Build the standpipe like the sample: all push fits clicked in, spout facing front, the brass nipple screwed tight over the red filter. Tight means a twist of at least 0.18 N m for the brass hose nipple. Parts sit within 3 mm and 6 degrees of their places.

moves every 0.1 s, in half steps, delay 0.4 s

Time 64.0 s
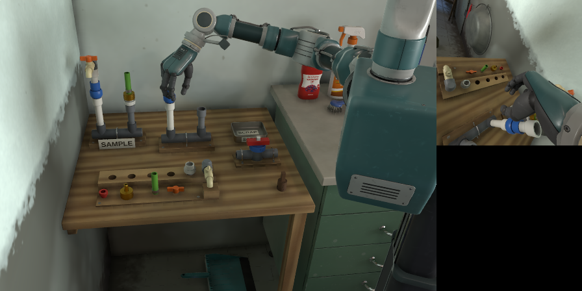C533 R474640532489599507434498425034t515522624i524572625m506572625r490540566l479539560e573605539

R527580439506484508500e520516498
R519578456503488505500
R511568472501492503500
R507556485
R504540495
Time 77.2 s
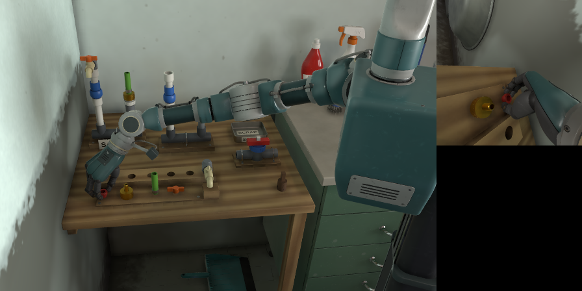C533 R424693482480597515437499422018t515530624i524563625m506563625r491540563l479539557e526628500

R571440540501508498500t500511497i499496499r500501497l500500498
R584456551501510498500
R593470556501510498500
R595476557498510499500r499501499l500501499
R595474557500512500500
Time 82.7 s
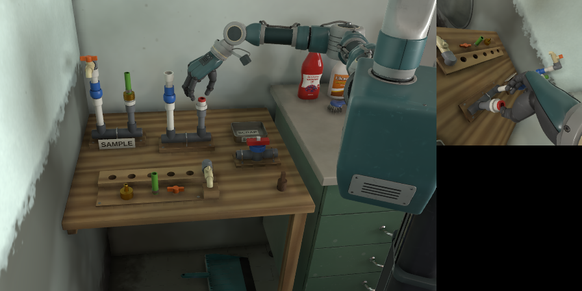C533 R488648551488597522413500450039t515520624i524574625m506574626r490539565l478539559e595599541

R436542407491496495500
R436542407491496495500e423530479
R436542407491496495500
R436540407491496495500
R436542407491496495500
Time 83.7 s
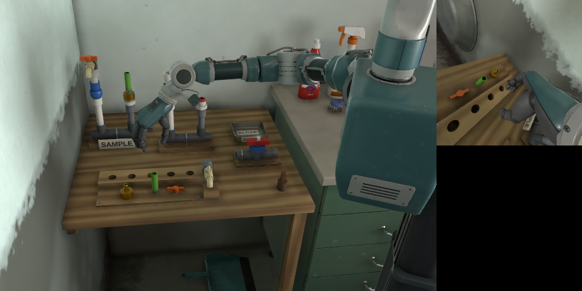C533 R456668506496600506416500445046t515516624i524577625m506578626r490540566l479539560e559615532

R466520449498498499500
R480512466
hold
R499500496
hold
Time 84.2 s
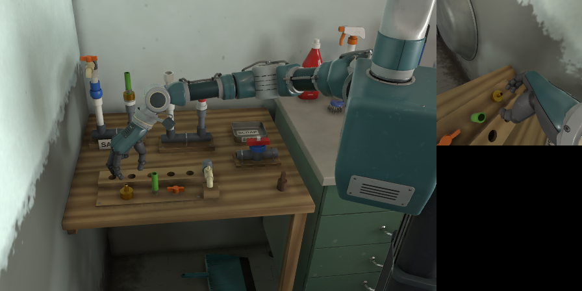C533 R442678486499600501418500443046t515516624i524577625m506578626r490540566l479539560e542621520

hold
R501510496
R501524496
R503538497498500499500
R501542498t500503500i500497500m500496500
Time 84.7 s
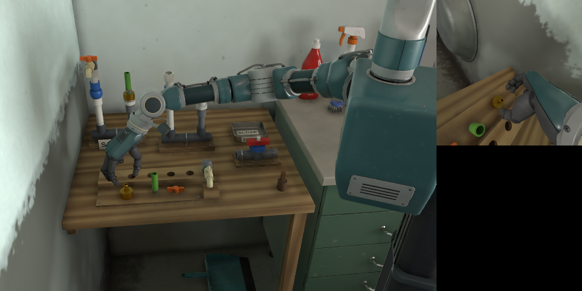C533 R440679484499600500418500443046t515516624i524577625m506578626r490540566l479539560e538622517

R501544498t500505500i500495500m500494500
R501538498t500505500i500495500
R503530497t500504500i500495500m500494500
R503522499t500504500i500495500m500494500
Ri500495500m500494500
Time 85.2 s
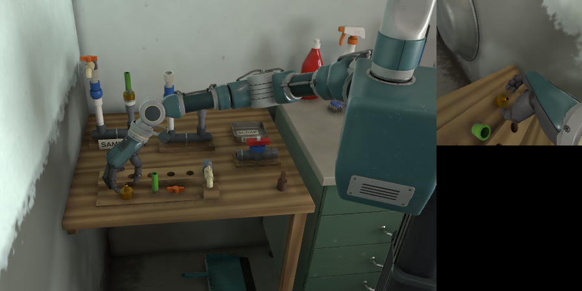C533 R440687483500600499418499443044t515517624i524576625m506576626r490540566l479539560e538626515

Rt500504500i500495500m500499499
R501500496t500499500i500494500
Rt500501500i500499500m500498499
Rt501508499i499496499m500494499r500500499l500500499
Rt502517496i499494498m500491498r500500497l501500497
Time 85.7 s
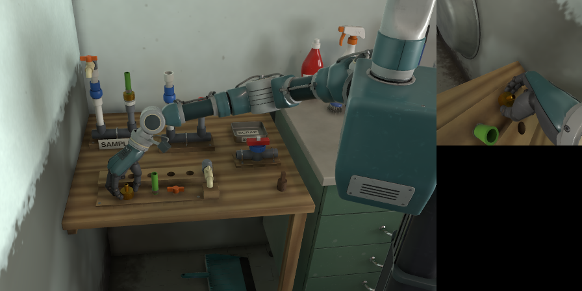C533 R440693484499600499418499443031t515522624i524568626m506568626r490540566l479539560e538629513

hold
R503492497t501517496i499493498m499492497r500500497
R503480497m499491497r500500497l501500497
R503460499499498502500
R503440503499494502500t501517496i499492498r500500497
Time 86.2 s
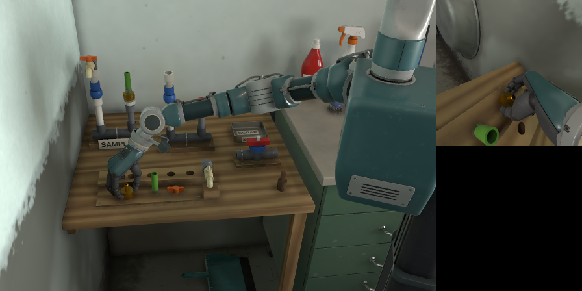C533 R440693483500600500418499443029t515523624i524566625m507567625r490540564l479539558e538629513

R507420511500486500500t501518496m500490497r500500497l500500498
R516408520500480500500t501520495i499491497m500489496l500500498e503454528
R528406535500476500500t501521494r499501498e512456534
R540412551500472500500l500501499
R550426565501468498500r499501499l500501499
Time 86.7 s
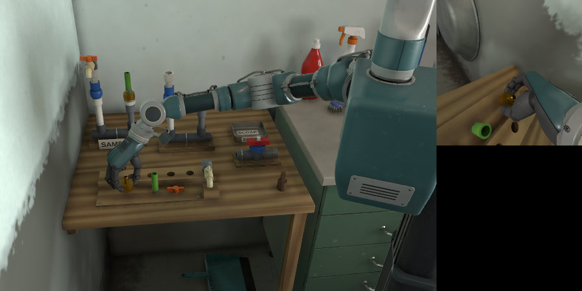C533 R440685484499600499419498441028t515523624i524566625m506567625r491540560l480539554e539627515

R556442578501466498500
R563456584501466498500r500501499l500501499
R566464587498464499500
R566466587498462499500
R566468587500462500500r500502499l500501499e517474518
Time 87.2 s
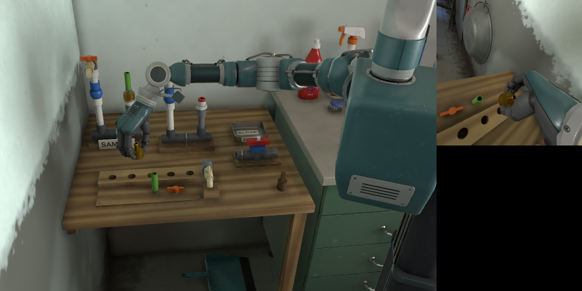C533 R449664496499600500435499424028t515523624i524566625m506567625r490541557l479540552e543617523

R564466587501462498500e510468514
R566466587501462498500
R564466587501464498500
R564468587501466498500
R564468587501468498500
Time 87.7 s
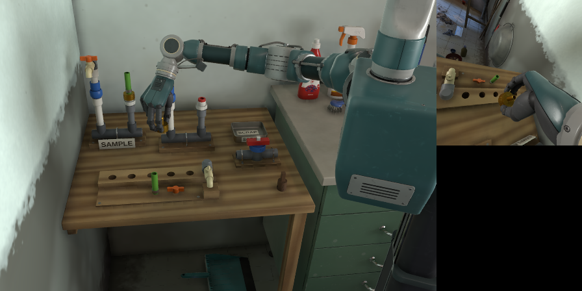C533 R465655518498600500462499407028t515523624i524566625m506567625r490542556l478541551e551612530

R566468587500470500500
R563470582501474498500
R556472571501478498500
R543486554503484499500
R528506535503490499500
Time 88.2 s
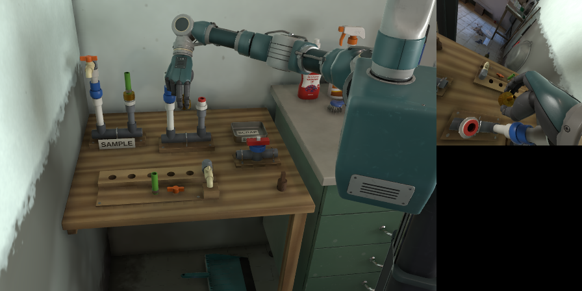C533 R480648541499600499492499400028t515523624i524566625m506567625r490543556l478542551e552605532

R516518516503494499500
R508512503
hold
hold
hold
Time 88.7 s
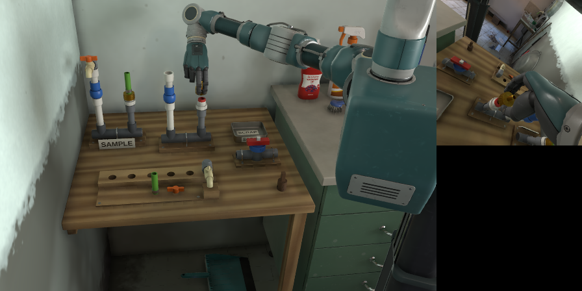C533 R491645556499600499507499400028t515523624i524566625m506567625r490543556l478542551e550600532

hold
hold
R503498492
hold
Ri498491498m500488495
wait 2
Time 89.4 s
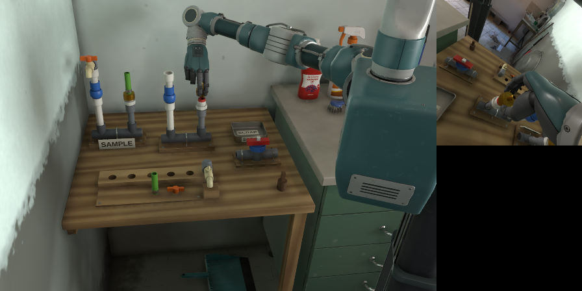C533 R491646556499600500507500400028t515523624i524566625m506567625r490543556l478542551e550600532

R506508496501500504500t501520495
R506516494501500509500
R508522494t500519496i499492498m499489496
R504520495501500504500t500518496
R502522494t500517496i499493498m499490496e497504497
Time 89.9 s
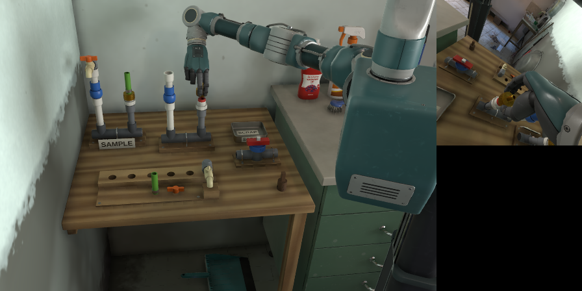C533 R491646556499600500507500400028t515523624i524566625m507567625r490543556l478542551e550600532

R502522494t501516496i499494498e497502497
Rt501515497m500491497
R503504497t501515497i499495499
Rt502519496i499494499m500491497
Rt502520495m500490496
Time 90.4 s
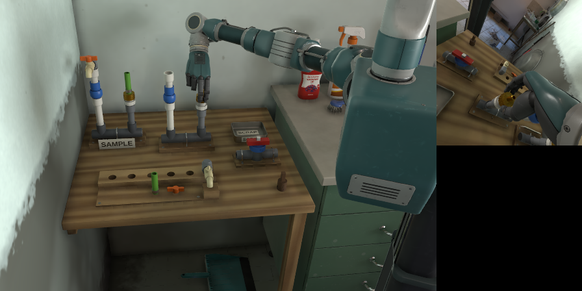C533 R491652556495600501507501400028t514523624i524565625m506567625r490543556l478542551e554603533

hold
R504502495500514500500t502518496
R502502494500536500500
R502504494500566500500t501517496i499495498m500491496
R502504494500592500500m500491497
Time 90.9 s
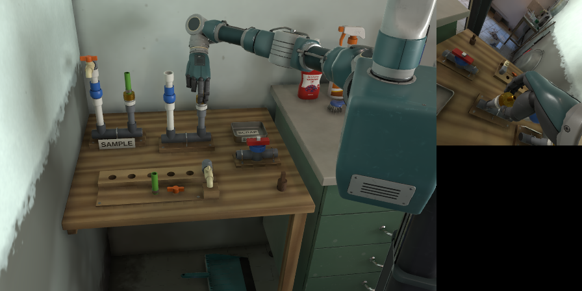C533 R491653556495600501507501400028t514523624i523565625m506566625r490543556l478542551e554603533

R501502496500608500500t502516497i499495499
R501502498500614500500t503520495i499494499m499490496e621492523
R499502497500614500500t504521495i499493499m499488496
R501502498499608502500
R501502498499602502500t503519495i499493498m500489496
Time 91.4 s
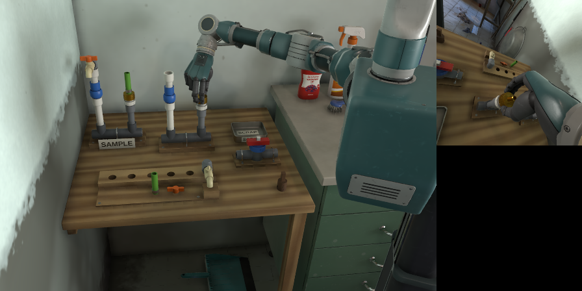C533 R491653556495600503460501408028t513522624i523565625m507567625r490543556l478542551e567606538

R501502498499596502500t502518496
R501502498500592500500t502516496i499494498m500490496
R501502498500590500500
R501502498502588501500
R503502499502590501500t502518496i499493498m499489496
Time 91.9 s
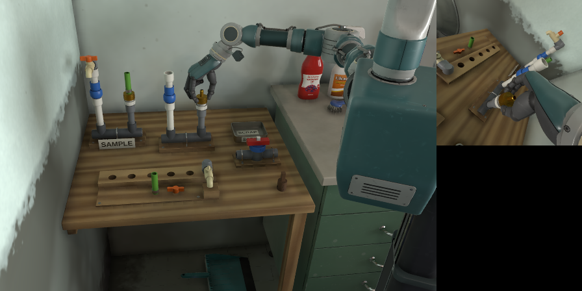C533 R491652556499600505403500476028t514523624i524565625m506567625r490543556l478542551e592602541

R503502499500600500500t503519495m499488496
R502502501501610498500t503520495i499492498
R504502501501616498500
R504502501503616499500
R504502499503616499500
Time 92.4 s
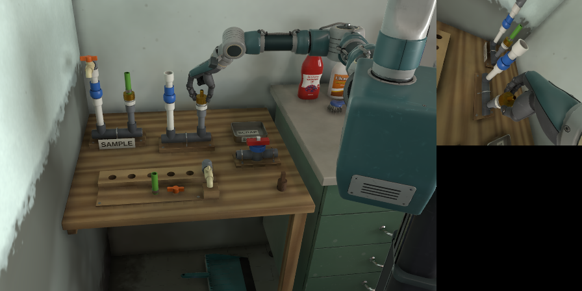C533 R490652557501600503413500549028t515523624i524566625m506567625r490543556l478542551e595600541

R504500499503614499500e402530478
R504500499501604498500t501519495
R505500497501594498500
R505502497501586498500e430480483
R506502496501582498500e435440491
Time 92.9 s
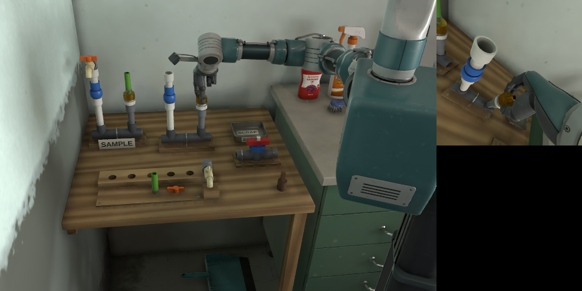C533 R491653557503600499491501600028t516523624i524566625m506567625r490543556l478542551e578608539

R507500498501582498500e437420492
R507500498501580498500e444430486
R507500498500574500500e449448483
R507498498500556500500t500511498i499496499m500494498e459468484
R505498497500530500500t500501500i500499500m500499500
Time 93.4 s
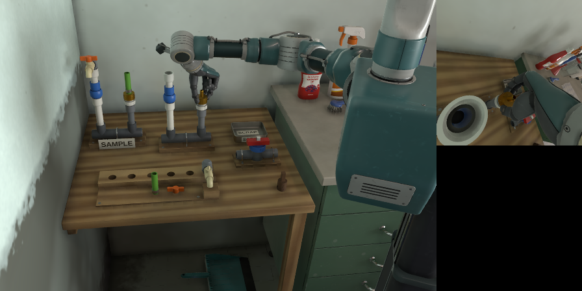C533 R491653557501600496563502578028t516523624i524566625m506566625r490543556l478542551e559606535

R505498497500508500500t500499500i500501500m500501500
R503498497500494500500i500502500m500502500
R503498497500470500500t501500500i500503500m500503500e508482507
R501498498502434501500t500499500i500504500m500504500
R501498498502404501500t499497500i500507500m500506500r500499502l500499501
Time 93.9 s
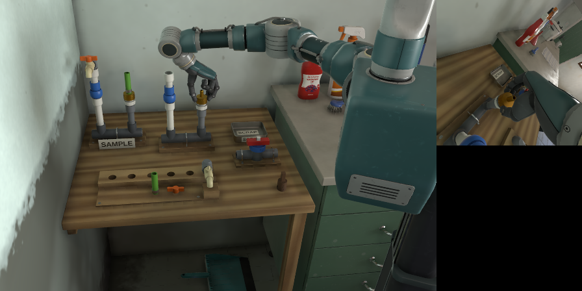C533 R491653557500600495591502542030t515521625i524565625m506566625r490543556l478542551e549594532

R501500496500392500500r500498506l501498505e570484530
R499498496500390500500r500499505l500498504
R497498495499392502500t499501500r500499503l501498504
R497498497501392503500t500502500r500500502l500499505
R499498497501392503500r500500502
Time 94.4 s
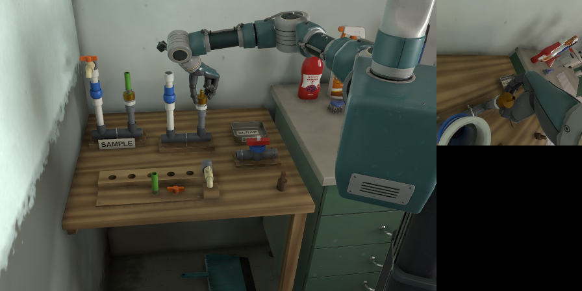C533 R491653557502600497561502580039t516518625i524572625m506572625r490542557l478541551e556591535

R499498496499390502500r500500502
R500498494499392502500t500501500r500500502l501500501
R499498496499394504500r500500502
R499498496499402504500
R501498498497408501500r500500502
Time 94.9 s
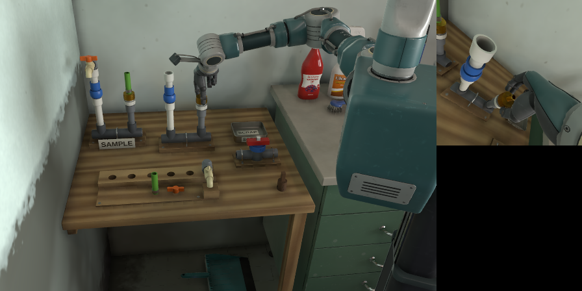C533 R491653557502600501471500596041t515519625i524574625m506574625r490541563l478539559e577589541

R501498498497414501500r500499501
R501498498499420502500r500499501
R501498498499422502500
R501498496499422502500
R501498496497422501500
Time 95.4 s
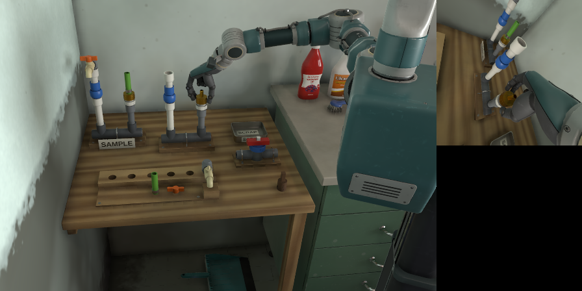C533 R491652556501600502409500541040t515519625i524574625m506574625r490541565l479539559e594590542

R502498494498416499500
R502498494498406499500
R502498494500398500500e413512496
R504498495499394502500
R504496495500390500500
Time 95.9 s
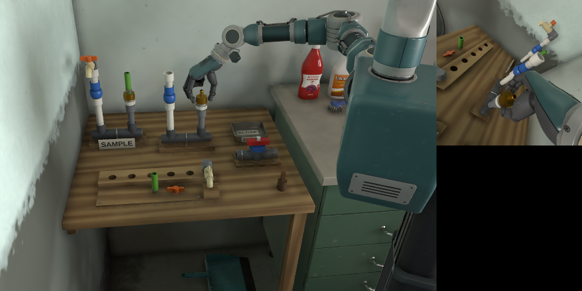C533 R491653557499600502403500476040t515519625i524574625m506574625r490540566l479539559e593591542

R504498495498390499500e363512467
R504498495499398497500t500505500i500496500m500496500
R504496495501420498500t500506500m500495500
R506496496501446498500i500496500m500495500
R506498496503474499500t499500499i500496500m500495500
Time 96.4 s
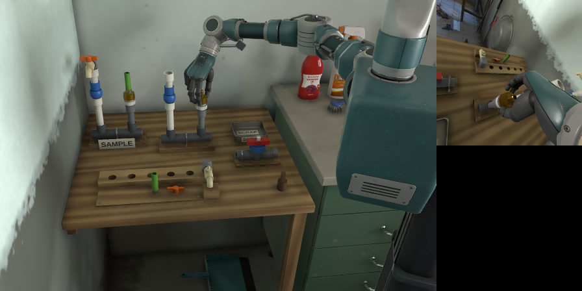C533 R491653556498600501458500409040t515519625i524574625m506574625r490540566l479539559e572594540

R504498495503490499500t499504499i499500500m500499500
Rt499510498i499498500m500498499r500500499l500501499
Rt500517497i499496499m500496498r500500497l500500497
R502498494501502498500t500514497m500496498l501500497
R502498494501520498500t500516496i500496499m500495498r500500497l501500497
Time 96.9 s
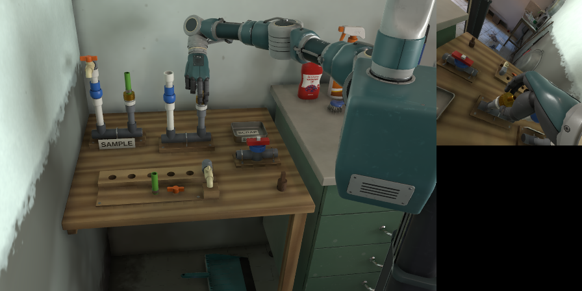C533 R491653556498600499507499400033t516521625i524569625m506568625r490540566l479539559e551595533

R502500494502544501500t500517496i500496499m500494498r500500497l501501497
R502500494502574501500t500519495i499495499m499493498e585492535
R500500494502598501500t500520494i499494498m499492497r500500497l500500498
R499500496500612500500r500500497l500500498
R499498496499616502500t501519495l500500498
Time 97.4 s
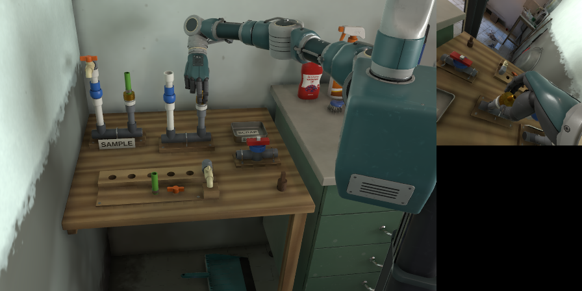C533 R491653556500600500499500400029t517524624i523567625m506568625r490540562l479539556e552595533

R499498497499612502500r499501498l500501498
R499498497501606503500
R498498499502596501500t501515496i500496499m500493498r500501499
R498498499499586502500t501513497m500494498r500501499l500501499
R500500500499580502500t501515496m500493498
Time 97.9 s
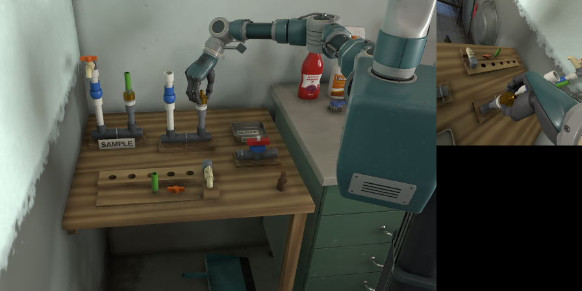C533 R491653556500600500424500435028t516525624i523567624m506568624r491540558l479540553e579593541

R500500500500578500500t500513497i499497499m500494498r500501499
R500500500501576498500r500501499
R500500500500576500500t500514497i499495499m500493498
R502498501500582500500t500512497i500496499m500494498r499501499
R502498501500590500500
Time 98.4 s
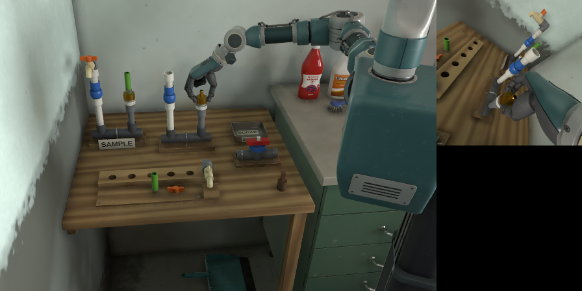C533 R490653556499600501400499506028t516524624i524567624m506568625r490542557l478541551e595591542

R502500501502600501500
R504498501502608501500e430500500
R504498501500612500500t501514497m500493498
R506498502501614498500t500512497m500494498
R506500500501616498500t500514497m500493498e398500485
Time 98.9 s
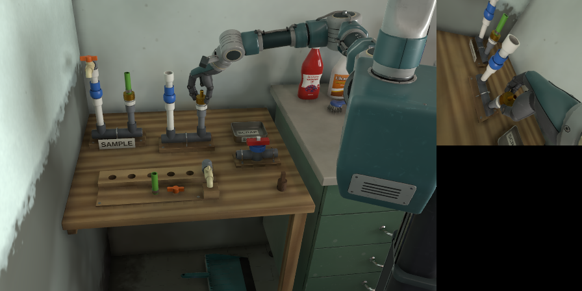C533 R490653556499600500428500569029t516524624i524567624m506568625r490543556l478541551e593591542

R506498500501616498500t500516496i499495499
R508498501501616498500t500514496e401500474
R509498499501614498500t500517496m499493498
R509498497501608498500t500519495i499494499m499492498
R508500494500592500500e434514472
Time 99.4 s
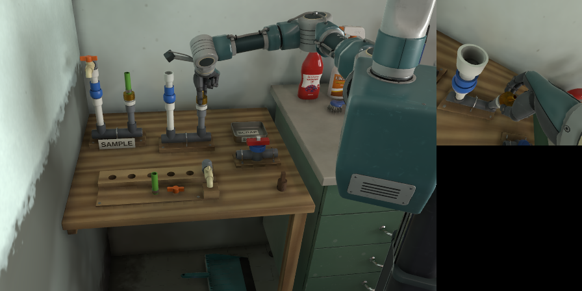C533 R490653557498600500516501599029t517524624i524567624m507568624r490543556l478541551e573592540

R508498494500568500500t500513497i499496499m500495498e453500478
R508496496500536500500t500503500i500499500m500499500e473486487
R508496496500510500500t500499500i500501500m500501500
R506496496500494500500t499499500i500502500m500502500
R503500497500476500500t499500500i500503500m500503500e507488504
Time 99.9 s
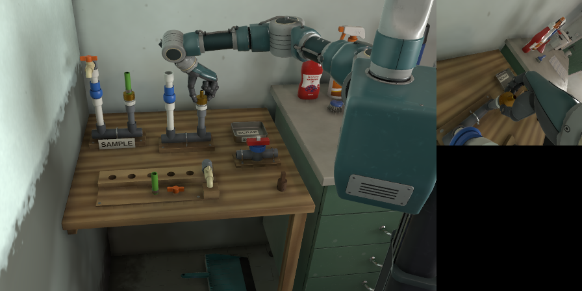C533 R491654557499600500587501550028t517524624i524566625m506567625r490543556l478541551e552594534

R500500500500440500500t498500499i500504500m500504500
R500498500498408499500t498500499
R501498498498390499500t498500499
R501500498497388501500
R499500497499390502500
